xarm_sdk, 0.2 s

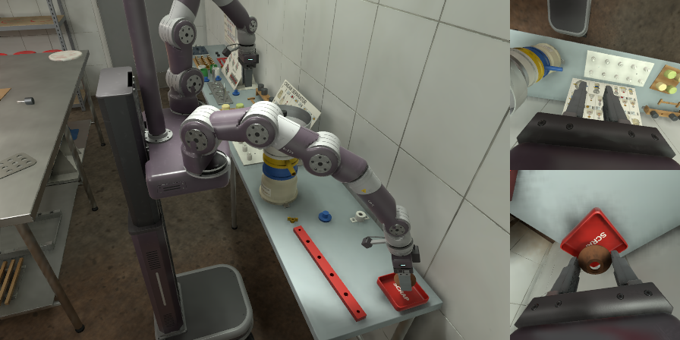R 566 -508 876, 29 -18 -94, 53 85 0, 58. L 324 320 1191, 0 0 -100, 0 100 0, 32. Base. Camera -42 -945 1688, 25 77 -58, 95 -30 1
right.set_servo_cartesian([565.9, -508.4, 876.1, 179.9, 20.0, 147.8])
right.set_gripper_position(528)
left.set_servo_cartesian([324.3, 319.8, 1190.8, 179.9, 0.2, 179.8])
left.set_gripper_position(292)
base.move(0.0, 0.0, 0.0)

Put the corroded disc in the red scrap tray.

right.set_servo_cartesian([569.8, -509.1, 863.6, 179.9, 20.3, 147.8])
right.set_gripper_position(448)
left.set_servo_cartesian([324.6, 319.9, 1190.5, 179.8, 0.1, 179.8])
base.move(-0.1, 0.0, 0.0)
